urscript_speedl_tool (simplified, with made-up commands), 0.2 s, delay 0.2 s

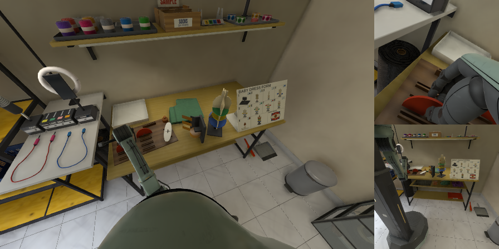R -407 669 440, -19 98 -6, -43 -3 90, 14, tips 20 40 148, 31 73 150, 8 72 150, -14 48 80. Base. Head -11 48. Camera 1543, 0 74 67, 100 0 0

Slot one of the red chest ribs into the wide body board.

speedl(in_tool([0.000, 0.000, 0.000, 0.00, 0.00, 0.00]), a=5)
rq_move(242)
set_thumb([-0.001, 0.021, 0.000])
set_index([0.000, -0.020, 0.000])
set_middle([0.000, -0.020, 0.000])
set_ring([0.000, 0.000, 0.000])
set_base([0.000, 0.000, 0.00])
set_head([0.00, 0.00])
